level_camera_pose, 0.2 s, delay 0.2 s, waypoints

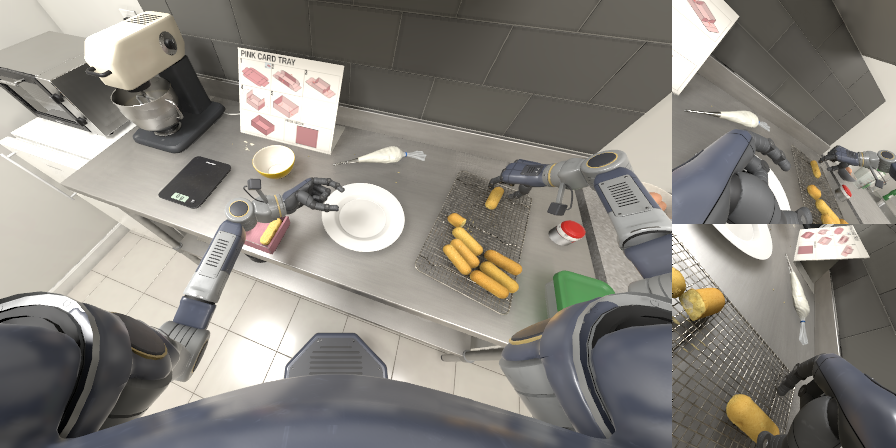R 523 552 469, 22 93 30, -80 0 60, 26, tips 21 17 125, 21 76 126, 5 40 63, -10 38 59, -21 38 54. L 0 470 368, 96 12 -26, -26 0 -97, 27, tips 22 -16 125, 21 -77 125, 6 -40 64, -10 -38 59, -21 -38 54. Base. Head 0 58. Camera 640, 0 85 53, 100 0 0
R631638367522593530420500560026t500500500i500500500m500500500r500500500l500500500 L500618342596512474474500403027t500500500i500500500m500500500r500500500l500500500 B500500500 E500500

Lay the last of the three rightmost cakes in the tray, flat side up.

R631639367522593530420500560026l502500500 L500618342596513474474500403027 E500499
